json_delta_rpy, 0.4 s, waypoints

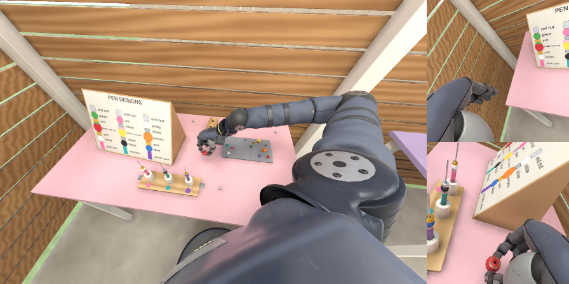R 419 -209 115, -10 18 -98, 88 48 0, 8, tips 15 31 125, 15 64 126, 7 45 64, -10 41 58, -22 41 52. L 445 353 442, 0 0 -100, -100 0 0, 96, tips 15 12 123, 21 -106 124, 4 -106 125, -13 -107 122, -28 -104 102. Base. Head -34 52. Camera 113 -43 626, 51 -35 -79, -56 -83 0

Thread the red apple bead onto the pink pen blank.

{"right": {"position": {"x": 33.1, "y": 88.6, "z": 29.6}, "rotation": {"roll": -0.1, "pitch": 0.1, "yaw": 7.9}, "grip": 0.00, "thumb": {"thumb_x": 0.8, "thumb_y": 8.9, "thumb_z": -2.1}, "index": {"index_x": 1.2, "index_y": -9.0, "index_z": -2.2}, "middle": {"middle_x": 0.0, "middle_y": 0.0, "middle_z": -0.1}, "ring": {"ring_x": -0.1, "ring_y": 0.1, "ring_z": -0.1}, "little": {"little_x": 0.3, "little_y": 0.0, "little_z": -0.1}}, "left": {"position": {"x": 0.0, "y": 0.4, "z": -0.3}}}
